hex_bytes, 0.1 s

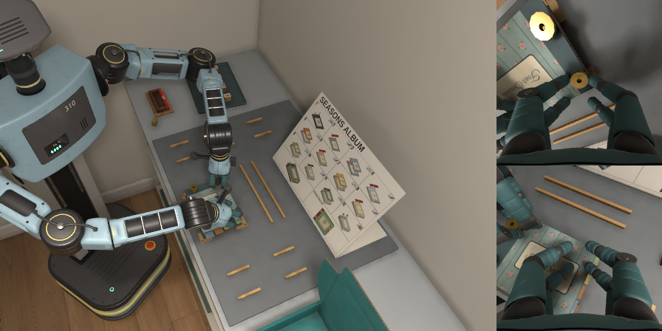R -14 1059 639, 39 77 51, 79 0 -61, 17, tips 19 -16 131, 19 17 131, -19 16 131, -19 -16 131. L -48 1068 760, 0 100 0, 12 0 99, 25, tips 19 20 132, 19 -21 131, -19 -22 131, -19 21 131. Base. Camera 1132, 3 79 61, 100 -4 0

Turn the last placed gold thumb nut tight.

800800800800800800D948008008008008008008008008008008008008027F4800801802839CF28008198008007F97F3800800800800800800800800800
